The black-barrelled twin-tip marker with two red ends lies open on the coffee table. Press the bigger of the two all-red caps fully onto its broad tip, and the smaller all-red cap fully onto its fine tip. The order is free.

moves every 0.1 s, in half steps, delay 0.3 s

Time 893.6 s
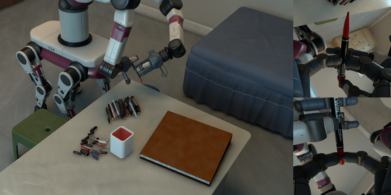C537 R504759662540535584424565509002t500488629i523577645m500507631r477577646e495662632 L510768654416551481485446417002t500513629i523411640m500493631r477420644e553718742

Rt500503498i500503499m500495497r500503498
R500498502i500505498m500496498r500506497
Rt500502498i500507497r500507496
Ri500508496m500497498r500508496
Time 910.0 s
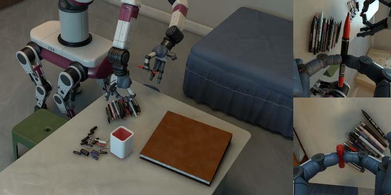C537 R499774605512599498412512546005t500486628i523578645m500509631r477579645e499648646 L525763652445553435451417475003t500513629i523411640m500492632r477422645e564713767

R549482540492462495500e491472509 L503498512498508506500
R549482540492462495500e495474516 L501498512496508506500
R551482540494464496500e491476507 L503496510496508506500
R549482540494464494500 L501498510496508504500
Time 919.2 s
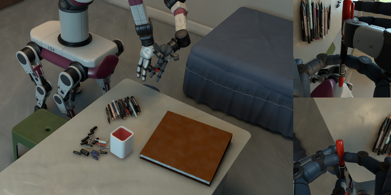C537 R533760649528596497421522443005t500486629i523586641m500509631r477586641e487631637 L526762660428540444458410490003t500512629i523411640m500492631r477422645e560720770

Rt500497500m500503500
Rt500496500m500504499
Rt500492500i500505497m500509499r500505497
Rt500496500i500513492r500513492
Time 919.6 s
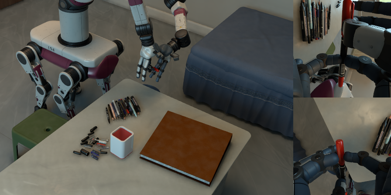C537 R533760649528596497421522443007t500485629i523582643m500510632r477583643e487631637 L526762660428540444458410490002t500512629i523411640m500492632r477422645e560720770

Ri500514492m500505500r500513491
Ri500513491r500513491
Ri500509493r500510493
R502500496i500507494
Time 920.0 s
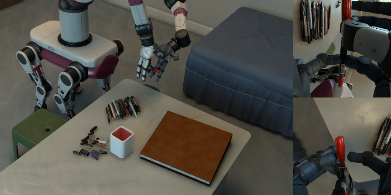C537 R533760649528596497421522443020t500480629i523586641m500517631r477587641e487631637 L526762660428540444458410490002t500512629i523411640m500492632r477422645e560720770

R507498490r500503498
R511498483r500502498
R516498479500498500500
R518498477r500501499
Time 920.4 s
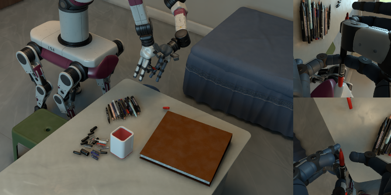C537 R533760649528596497421522443022t500480629i523600631m500519631r477601631e487631637 L526762660428540444458410490002t500512629i523411640m500492632r477422645e560720770

R518496477
R516496479502500500500
R513498483
R509500491e512502529
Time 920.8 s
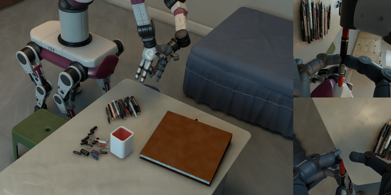C537 R536760645528596498421522442022t500480629i523602629m500519631r477603629e490630643 L526762660428540444458410490002t500512629i523411640m500492632r477422645e560720770

Re503500510
Re500498502
R500496500498500500500e498498498
R500502500t500505500m500495500e500502498
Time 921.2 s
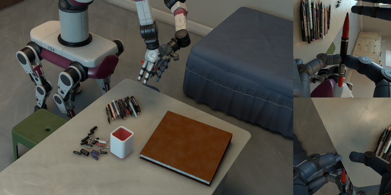C537 R539759642528596499421522442022t500480629i523602629m500519631r477603629e494630654 L525762660428540444458410490002t500512629i523411640m500492632r477422645e560720770

hold
Rm500494500
Rt500504500m500494500
Rm500494500
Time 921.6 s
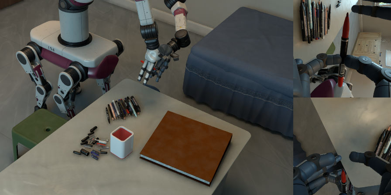C537 R539759641528596498421522442020t500480629i523602629m500518631r477603629e494630654 L526762660428540444458410490002t500512629i523411640m500492632r477422645e560720770

Rt500503500m500494500
Rt500504500m500494500
Rt500504500
Rt500505499m500497499
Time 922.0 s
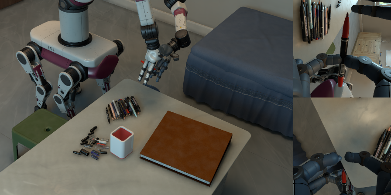C537 R539759642528596498421522442008t500485629i523602629m500511631r477603629e494630654 L526762660428540444458410490002t500512629i523411640m500492632r477422645e560720770

Rt500505499
Rt500505499
Rt500501499m500497499
Rt500501499i500496503m500495498r500496504
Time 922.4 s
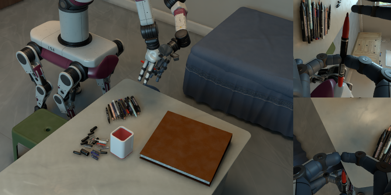C537 R539759642528596498421522442000t500489630i523602629m500505631r477603629e494630654 L526762660428540444458410490002t500512629i523411640m500492632r477422645e560720770

Ri500494505r500494505
Ri500494505r500494505
R498500498
R487500487500498504500t500498499i500499500m500501499r500501500
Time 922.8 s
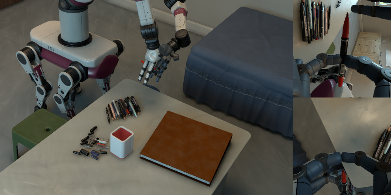C537 R539759642528596498421522442000t500491629i523600631m500505631r477601631e494630654 L526762660428540444458410490002t500512629i523411640m500492632r477422645e560720770

R474498472499498508500t500493499i500504497m500509499r500504497e506498525
R460496451497496514500t500489501i500507494m500515500r500505495e503498514
R445498436497496518500t500490500e498498498
R437498429497494520500r500504497e500502496
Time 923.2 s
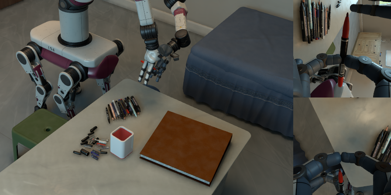C537 R537759640526597498422520441000t500489629i523596635m500505631r477598633e494630655 L526762660428540444458410490002t500512629i523411640m500492632r477422645e560720770

R437496427496494522500r500502498e504506502
R437496427494494522500r500504497e508514501
R437496427494494522500r500502498e508514501
R435500429496494522500e510522495 Lt500483486m500527479
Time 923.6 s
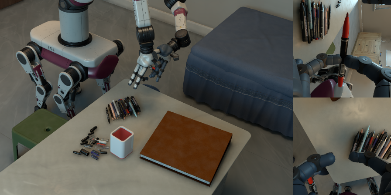C537 R524759625512599497422507438022t500479629i523602629m500519631r477601631e495630655 L526762660428540444458410490002t500512629i523411640m500492632r477422645e560720770

R441496429497494520500
R452498444497496516500r500503498
R467500461497498512500
R483500481r500502498
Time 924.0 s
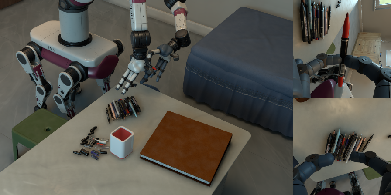C537 R512758611499600495424496435024t500478629i523602629m500520631r477601631e495632654 L526762660428540444458410490002t500512629i523411640m500492632r477422645e560720770

hold
R498500500
hold
hold
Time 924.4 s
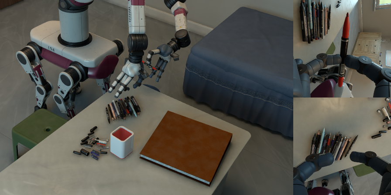C537 R505758604493599493426490434024t500478629i523602629m500520631r477603629e496635652 L526762660428540444458410490002t500512629i523411640m500492632r477422645e560720770

Rt500498503i500499502m500503502r500498502
Rt500487512i500492507m500514511r500492507
Rt500470518i500482513m500533517r500482513
Rt500457514i500477515m500541513r500480514
Rt500459505i500479511m500535505r500479511
Rt500475499
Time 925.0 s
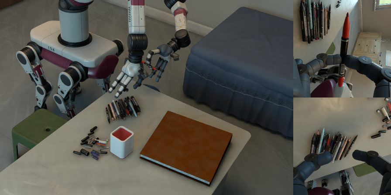C537 R505758604493599493426490434051t500466640i523595636m500535643r477595636e496635652 L526762660428540444458410490002t500512629i523411640m500492632r477422645e560720770

Rt500486497m500512498
hold
Rt500497499
Lt500485489m500523484r500501501
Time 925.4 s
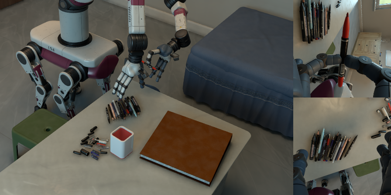C537 R505758604493599493426490434125t500427646i523575646m500570648r477574646e496635652 L526762660428540444458410490002t500512629i523411640m500492632r477422645e560720770

Re493494487 Lt500487490m500521486
Re488490479 Lt500488491m500519488
R506500500500502498500e489492483 L502500500496498496500t500489492m500517489
R518498501500508496500e495496492 L504500502493496491500m500516490
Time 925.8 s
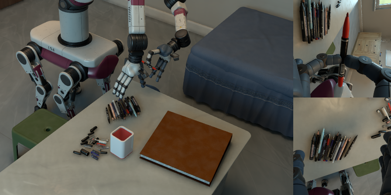C537 R505758604492599493426490434126t500424645i523574646m500573647r477574647e496635652 L526762660428540444458410490002t500512629i523411640m500492632r477422645e560720770

R532502502501518490500 L506504506489492485500t500490493m500515491
R548506502501526486500 L509508509486488477500
R556502502501530482500 L511506511480484472500
R556502504501532482500 L511506513480484470500t500491493m500514492
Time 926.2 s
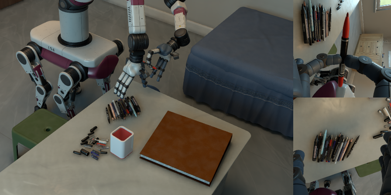C537 R508758604494600493423491437126t500424645i523574646m500574647r477574647e494633649 L526762660431541441454411492003t500512629i523411640m500492632r477423645e560720771

R558506504501534482500 L511510511480484470500
R560506504501532480500 L511508509480484470500
R558504504499532480500 L511508511480484472500
R558504502499532480500 L511506509480484470500
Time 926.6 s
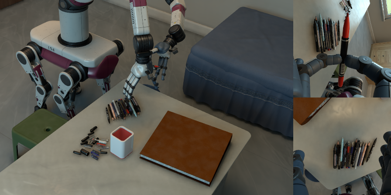C537 R519759605505600494410502456126t500424645i523574646m500574647r477574647e495635648 L529764662447545428438422498003t500513629i523411640m500492632r477423645e561719780

R558506504501532482500 L511508511480484470500t500491494
R558504504501532482500 L509506509480486472500e482520533
R558504504501532480500 L507506509480486472500
R558504504501532480500 L511510509480484470500
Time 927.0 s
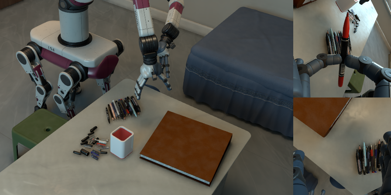C537 R534760606518598492403517481126t500424645i523574646m500574647r477574647e497638649 L532766664468543415421439500003t500513629i523411640m500492632r477423645e561717789

R558504504501532482500 L513510509480484470500
R558504506501532482500 L513510511480484470500
R560504504501532480500 L513510509478482470500
R558506504501532480500 L511510509478482470500
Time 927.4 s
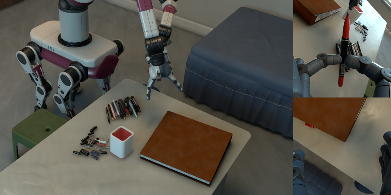C537 R545761606528595488404528502126t500424645i523574646m500574647r477574647e498640649 L534767665483536408411454499003t500513629i523411640m500492632r477423645e553727795

R558506504499532482500e508520505 L511510509480482468500
R560504504499530482500e508524501 L511510509480484470500
R560508502499528480500e505526490 L512510507480484470500
R560514502498524478500e502530478 L512512507480484470500
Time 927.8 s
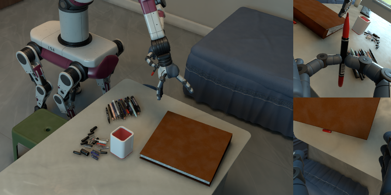C537 R557762607536591481412540524126t500424645i523574646m500574647r477574647e500645652 L537768667500523403404473494003t500513629i523411640m500492632r477423645e536740802

R560522502496518476500e494538451 L509512509482484475500
R560524500492514475500e482550424 L508506507485488481500
R562530497488508473500e476570414 L504504502491492487500
R561536490486504471500e477590428
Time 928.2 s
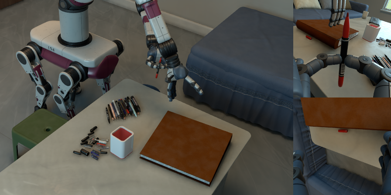C537 R571765608546584472426554540126t500424645i523574646m500574647r477574647e502653648 L540770669516506401401495484003t500513629i523411640m500492632r477423645e515750803

R563540491484498469500
R563540491480496466500 L502498500
R555540492482496471500
R541534493486496477500
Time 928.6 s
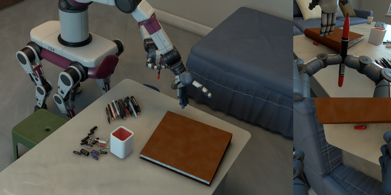C537 R583771607558573463439569539126t500424645i523574646m500574647r477574647e499665637 L541771670520501402402500480003t500513629i523411640m500492632r477423645e511751802

R526518496491496485500 L500498500498500500500
hold
R504504500498498498500
hold
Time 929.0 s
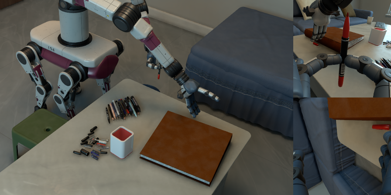C537 R593777605571556457452583529126t500424645i523574646m500574647r477574647e497686636 L541770670520501402402500480003t500513629i523411640m500492632r477423645e511751802

hold
R502502498496498494500
R498512496495498490500e501518510
R498516494493498487500e521516546
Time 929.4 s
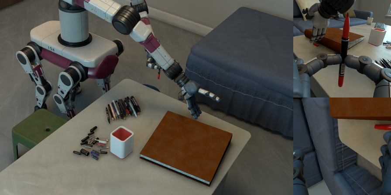C537 R594778605572555457453584528126t500424645i523574646m500574647r477574647e496690637 L541770670520501402402500480003t500513629i523411640m500492632r477423645e511751802

R503514490491498485500e528524576
R511506489489496481500e515544567
R513510493491496483500e495558540
R508518495e485560517
